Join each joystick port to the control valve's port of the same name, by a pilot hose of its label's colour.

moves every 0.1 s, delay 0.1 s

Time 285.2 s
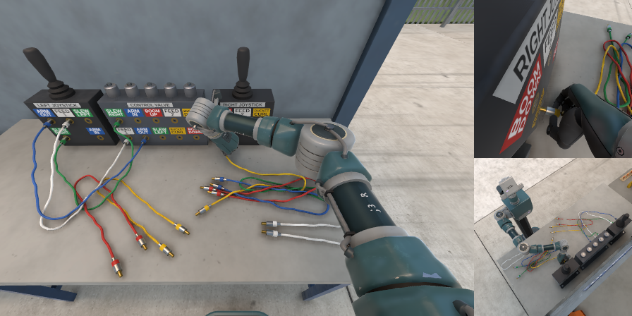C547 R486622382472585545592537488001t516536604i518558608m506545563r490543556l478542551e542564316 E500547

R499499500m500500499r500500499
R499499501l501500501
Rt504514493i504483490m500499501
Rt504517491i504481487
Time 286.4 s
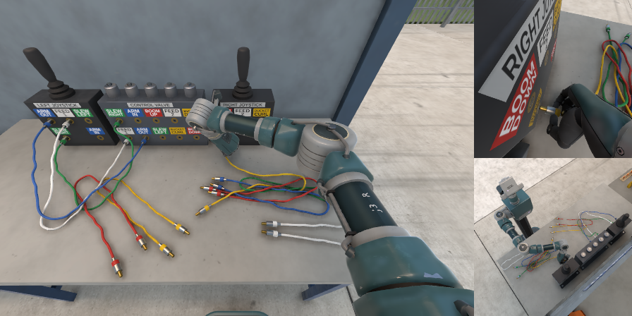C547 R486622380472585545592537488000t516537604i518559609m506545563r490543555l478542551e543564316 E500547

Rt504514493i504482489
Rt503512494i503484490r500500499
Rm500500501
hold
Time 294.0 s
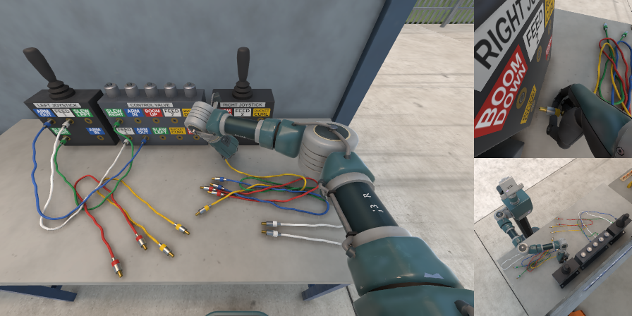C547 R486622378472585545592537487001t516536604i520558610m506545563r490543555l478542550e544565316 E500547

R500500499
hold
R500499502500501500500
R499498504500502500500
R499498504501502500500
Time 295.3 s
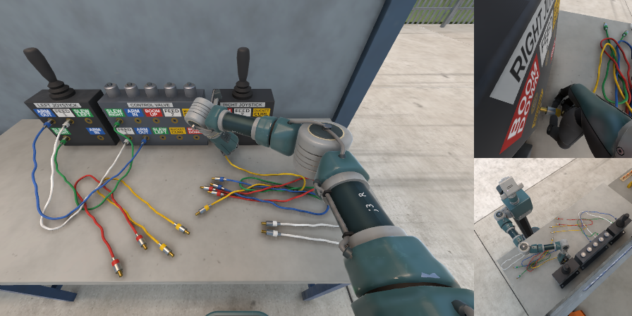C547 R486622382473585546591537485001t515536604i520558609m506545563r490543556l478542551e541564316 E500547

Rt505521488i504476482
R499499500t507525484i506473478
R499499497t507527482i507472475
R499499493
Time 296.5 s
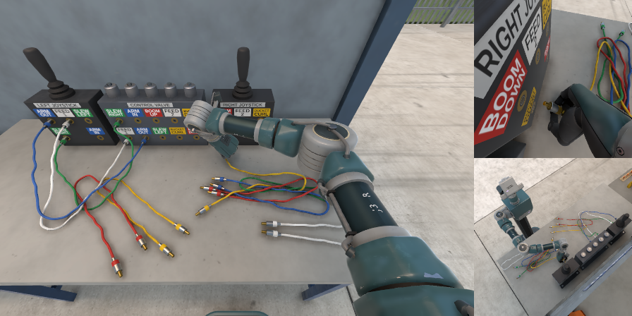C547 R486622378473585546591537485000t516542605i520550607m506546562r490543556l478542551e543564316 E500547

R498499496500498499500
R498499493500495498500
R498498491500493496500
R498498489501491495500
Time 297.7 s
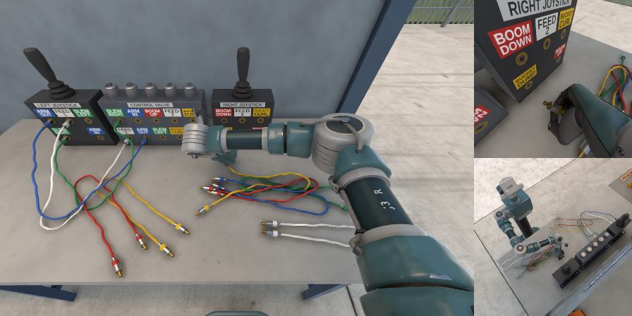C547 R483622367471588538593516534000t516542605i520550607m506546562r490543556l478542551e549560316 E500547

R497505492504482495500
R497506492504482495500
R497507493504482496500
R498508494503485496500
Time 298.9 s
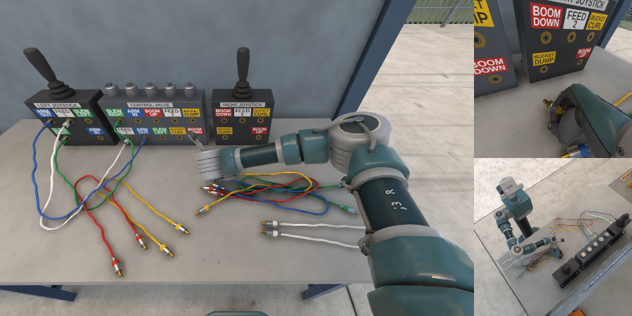C547 R482629362466589531570502571000t516542605i520550607m506546562r490543556l478542551e557559315 E500547

R499500499t504513491i503488489m500499503r500499502l500499501
Rt502498498i500503497m500499504r500497504l501498505
Rt502487502i498516500m500497509r500499506
Rt501484503i498517501m500499508r500499505l501499507
Ri498515500m500500508
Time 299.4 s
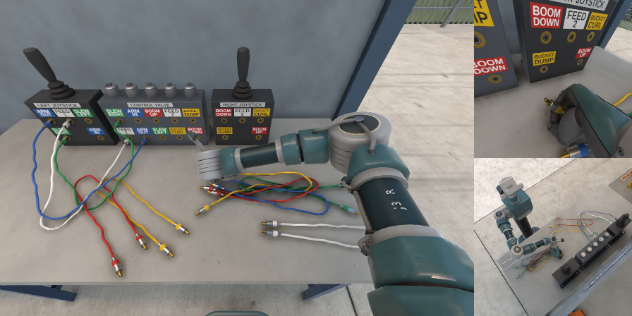C547 R482629362466589531570502571000t517540604i519555608m507544564r490541559l478540554e557559315 E500547

Rm500501508r500500502l500500504
Rt500498499i500502500m500500504r500500502
Ri500499500r500500502
Ri500498500r500500502
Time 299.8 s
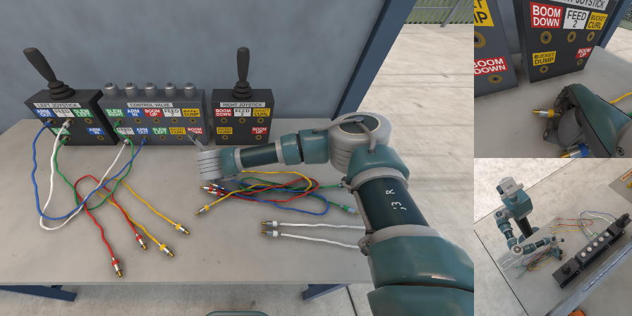C547 R482629362466589532570502571015t517526607i517570608m507544575r490541563l478539559e557559315 E500547

hold
R499499499r500499501
Rr500499501
hold
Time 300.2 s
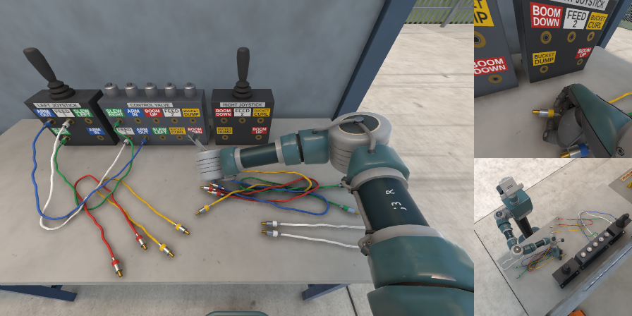C547 R482629362466589532570502571015t517526606i517568608m507543575r490541565l478539560e557559315 E500547

hold
R498499500500494500500t500501500i500499500
R497499501500489500500t500504499i500496499m500500498r500500499l501500499
R497499502501487500500t500502499i500498499m500500499r499500500
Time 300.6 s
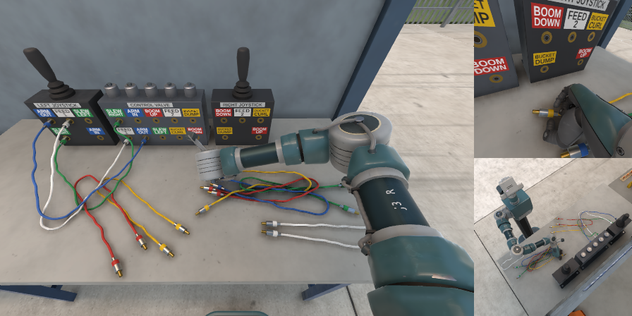C547 R481629363465589530568502573014t517526606i517568608m507543575r490540566l478539560e557559315 E500547

R496500502501487500500t500507498i501494498m500500497r500500498l500500498
R496499501500486500500t500499501i500501501m500500501r500500501l500499500
R496500501500487500500
R498502500500492501500
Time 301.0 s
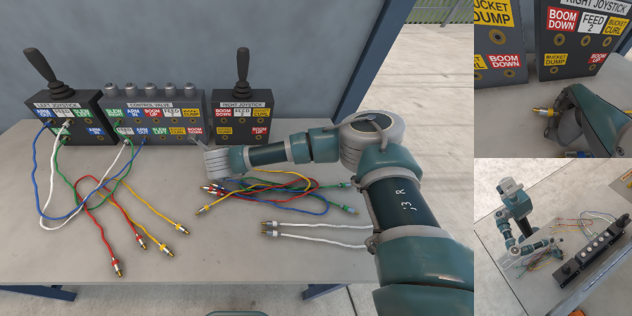C547 R480628363460588523553501585007t517531605i518563606m507543572r490540565l479539558e562557314 E500547

R499505499
R499505499500500500500
Rl500501500
hold
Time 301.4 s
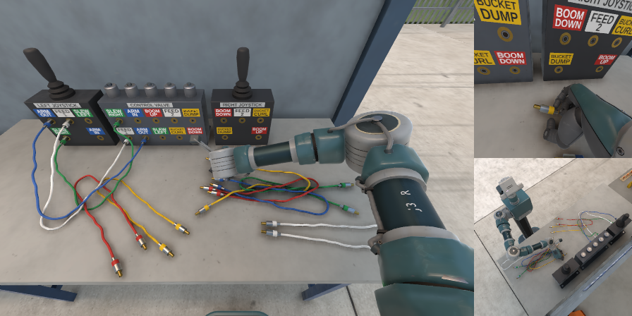C547 R479629364458588521546501589012t517528607i518566608m507543574r490540566l479539559e563557314 E500547

hold
R499500499t500501500i500499500
R499498499t500505500i500495500
R499497499
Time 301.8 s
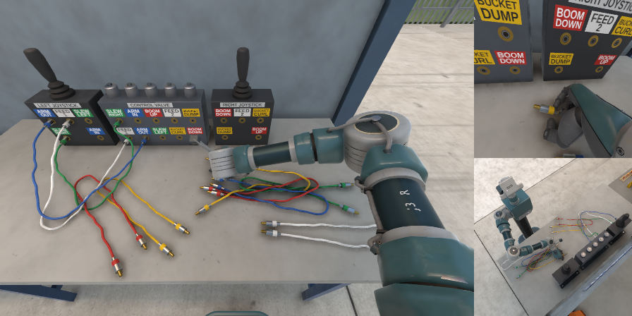C547 R479629364458588521547501589012t517528607i518566608m507543574r490540566l479539559e563557314 E500547

Ri500495500
R499499499t500502500i500495500
Ri500495500
Rt500502500i500497500
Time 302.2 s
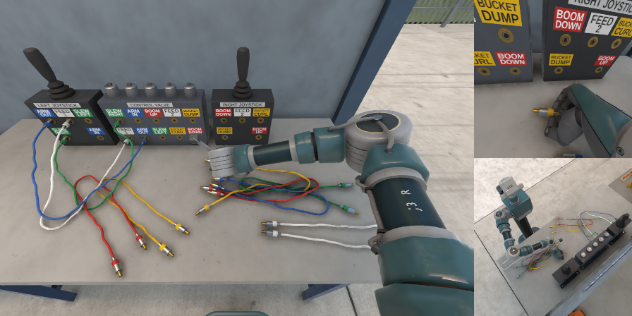C547 R479629363458588521547502588004t517533607i518560608m507543574r490540566l479539559e563557313 E500547

Rt501503498i501495498
Rt502514492i503485491m500500497r500500497l500500498
R499497499t503523484i505477483
R499494499500501500500t504527482i506475480m500500497r500500497l501500497
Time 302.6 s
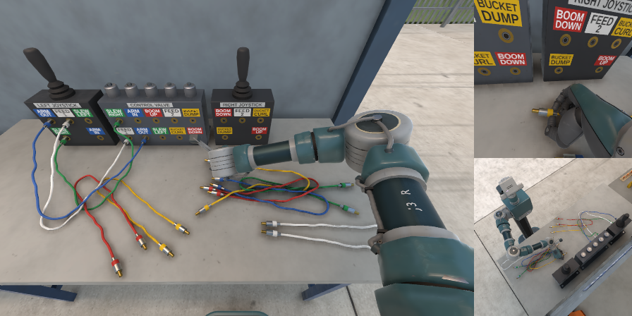C547 R479629364458588521547502588002t518533606i519558608m507543574r490540566l479539559e563557313 E500547

R499489499499505501500i505478483m500500497r500500497
R500487499498508501500t503517491i503485490m500500497r500500497l501501498
R502487499496512502500t503514493i503487492m500500497r500500497l501501498
R504490500496515503500t502511494i502489493m500500497r500500497l500500498
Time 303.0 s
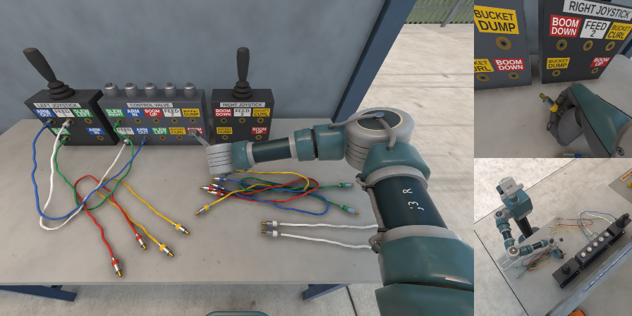C547 R479625364458588522552504585000t518541604i520550606m507544569r490540562l479540556e562555314 E500547

R505491502495519504500t502511494i502489493m500500497l500500498
R506492503495522504500t502512494i502488493m500500497r500501497l500500498
R506492503495524505500m500500497l500501498
R506494503495526506500i502488492m500500497l500501498
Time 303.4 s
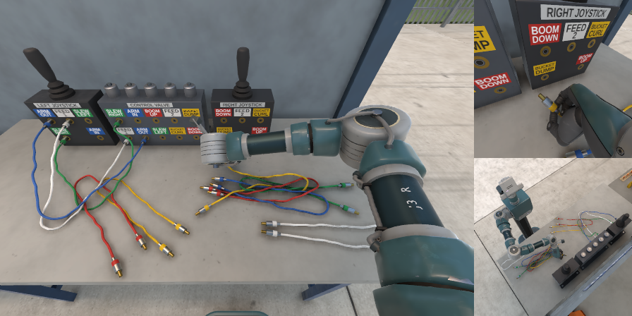C547 R482621365459587527572513568000t517541605i520550607m507544566r490540559l479540553e560555314 E500547

R506494504495526508500t502513492i502487491m500501498r500501499
R506495505496526508500l500501499
R506497508497526508500r499501499
R504499511498525507500r499501499
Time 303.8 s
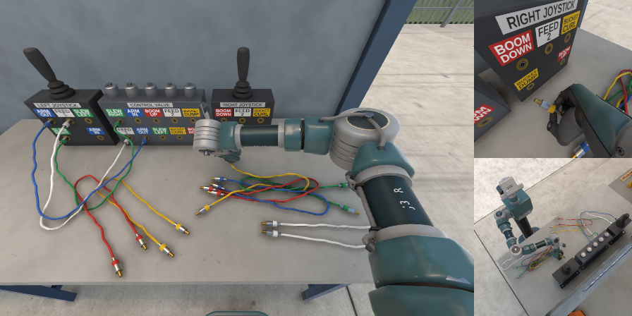C547 R485619367462585535590525536000t517541605i520550607m507545563r490541557l478541551e557557315 E500547

R501500513499521506500r499501499
R499501513499517506500r500501499
R498503511500511504500
R498502508500506502500
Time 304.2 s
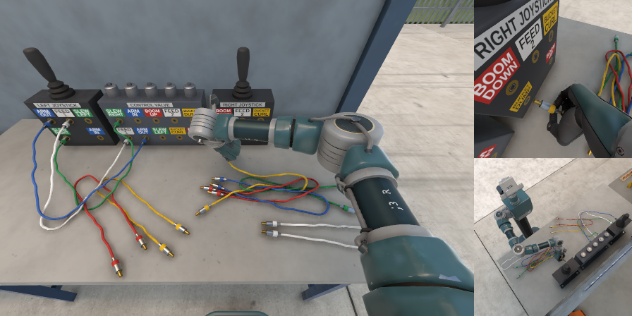C547 R486619373466583544593535506000t517541605i520550607m507545563r490542556l478542551e552560316 E500547

R498501504501503501500
hold
hold
hold
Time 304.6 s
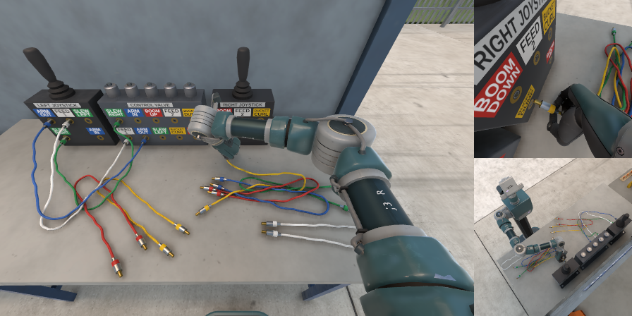C547 R486620375467582547593537500000t517541605i520550607m507545563r490543556l478542551e550561316 E500547

R499500497499499499500
R498500495499498498500
R498500492500496496500
R498501489500493495500
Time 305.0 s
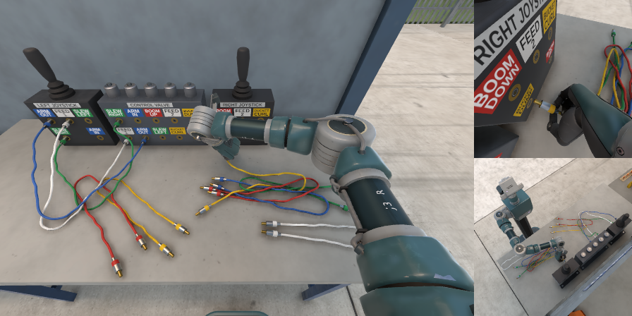C547 R486620374467583546593536502000t517541605i520550607m507545563r490543556l478542551e550561316 E500547

R497502487500490494500
R497503486500488493500
R496503486501485491500
R495503486502482491500t503515491i503486490
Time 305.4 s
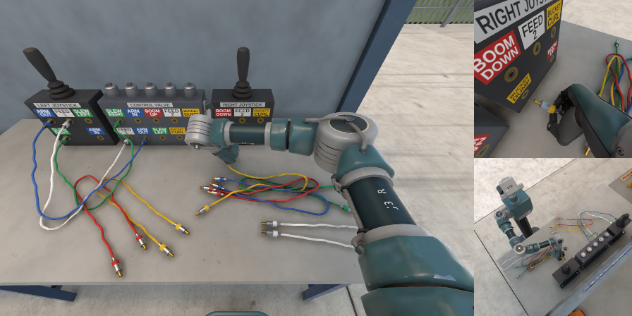C547 R485621369469586541595527517000t517541605i520550607m507545563r490543556l478542551e550560316 E500547

R495504486502480492500t503517489i503484487
R496504488503480493500
R497504490504480493500t503513492i503487491m500500499
R497505491505479494500
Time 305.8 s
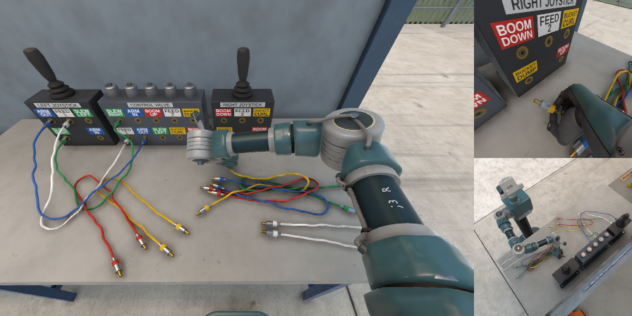C547 R483623364468588535589515544000t517541605i520550607m507545563r490543556l478542551e552557316 E500547

R497506492504479495500
R497506493504480496500
R498507494504483497500
R499508495503487497500t502514492i503487490m500500501
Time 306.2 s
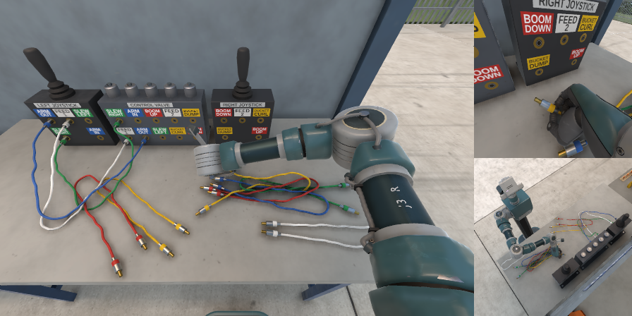C547 R482626361464588531572505569000t517541605i519550608m507545562r490543556l478542551e557556315 E500547

R500508497502491498500i503486490
R499506499501494499500t503515491i504486489
Rt503516490i504485488
Ri504484488
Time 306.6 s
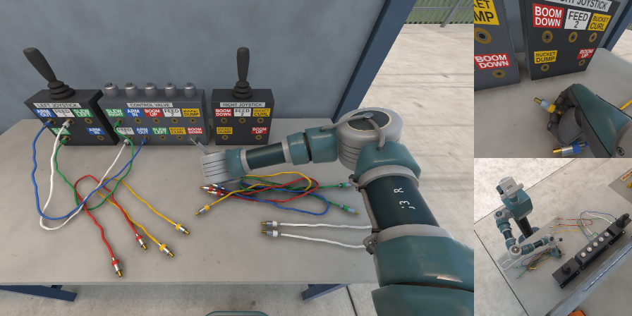C547 R482629360463589528564502577000t517541606i519550608m507545563r490543556l478542551e560556314 E500547

Rt503517489
Ri504483487
hold
Rt502510493i502491492m500500502r500499502l500499501
Rt501497499i500505498m500499504r500498507l501499503
Rt500487501i498516500m499499509r500498506l501497506
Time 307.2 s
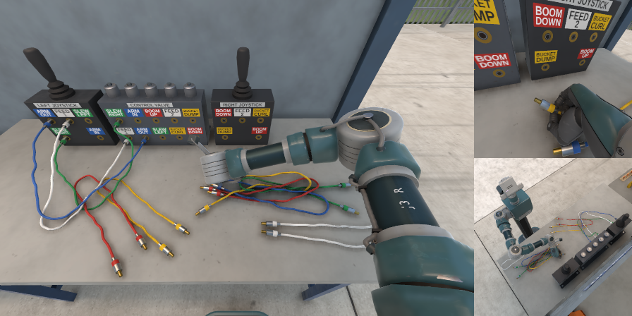C547 R482629360463588529564502577000t517541606i519550608m507545563r490542556l478542551e560556314 E500547

Rt500485503i498516501m499500508l501498507
Ri498513501m499500509r500500502
Rt500495500i499506500m500500507r500500502
Ri499501500m500500502r500500502l500500502
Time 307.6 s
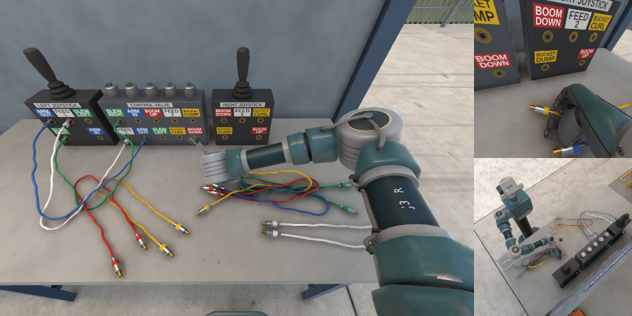C547 R482629360463588529564502577012t517528607i518566608m506544572r490541562l479539558e560556314 E500547

Ri500499500r500500502l500500501
Rr500500502
hold
hold
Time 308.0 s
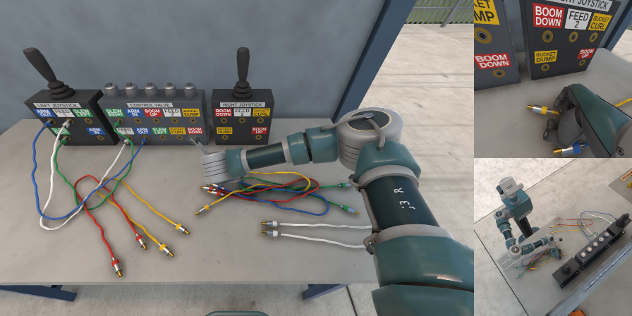C547 R482629360463588529564502577014t517527606i517568608m506544574r490540565l479539560e560556314 E500547

R499499499
R499494499
R499488499500499500500
R498485500500495500500
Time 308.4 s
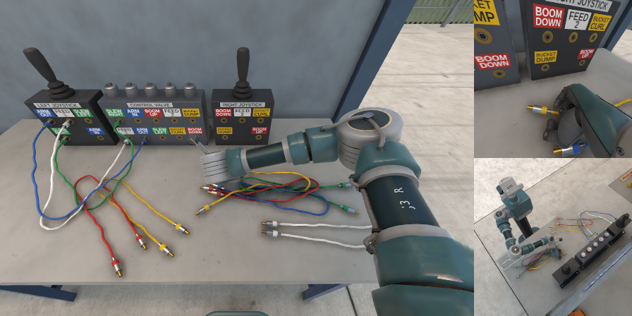C547 R482628360463588529564502577014t517527606i517567608m506544574r490540566l479539560e560556314 E500547

R497487501500491500500
R498491501
hold
hold
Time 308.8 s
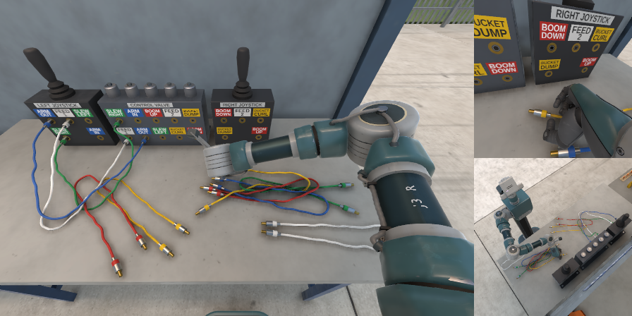C547 R482623361461588525557502582014t517527606i517567608m506544574r490540566l479539560e562552314 E500547

hold
R495502502500499500500
R491504506500497500500
R488507508500493500500
R489511507500489500500
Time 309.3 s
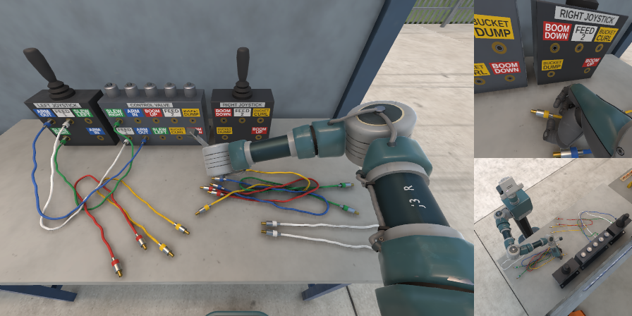C547 R480623362460588525556502583014t517527606i517567608m506544574r490540566l479539560e561553314 E500547

R493513504500491500500
R497512502500495500500
R498509500
R498506499501499500500
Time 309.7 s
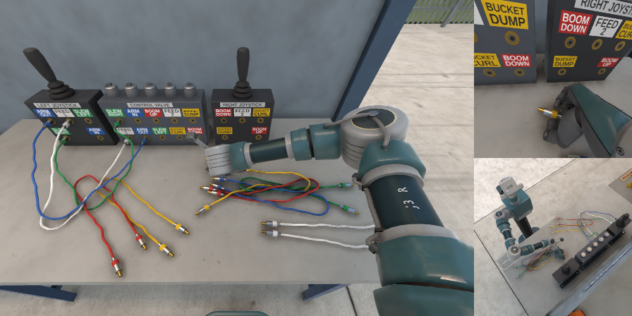C547 R477628364458589519545502589014t517527606i517567608m506544574r490540566l479539560e561555314 E500547

hold
Rm500499501
hold
hold
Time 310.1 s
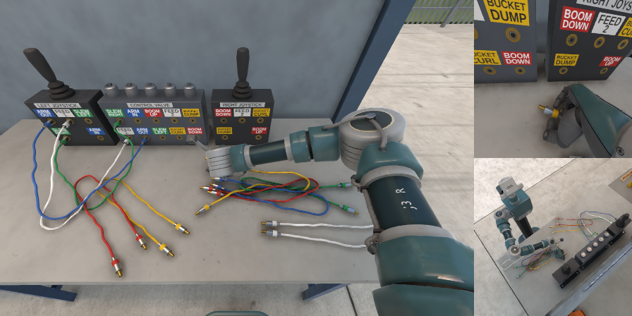C547 R477629365458588520545501590014t517527606i518567607m506544574r490540566l479539560e561556314 E500547

hold
Rm501500501
Rt500501500i499499500
R499500499t500505500i500495500
R499498498m499501500
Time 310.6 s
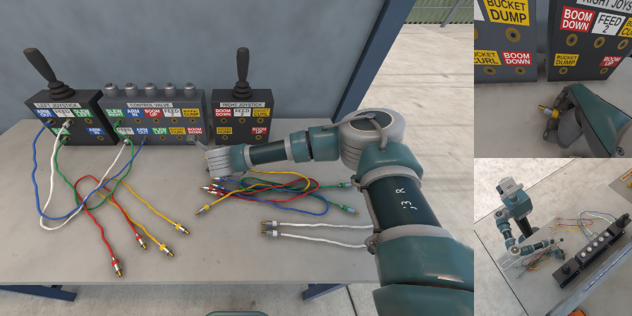C547 R477629365458588520545501590013t517527606i517567607m507543574r490540566l479539560e560556314 E500547

R499497498
Ri500495500
Rt500501500
Rt500502500i500495500
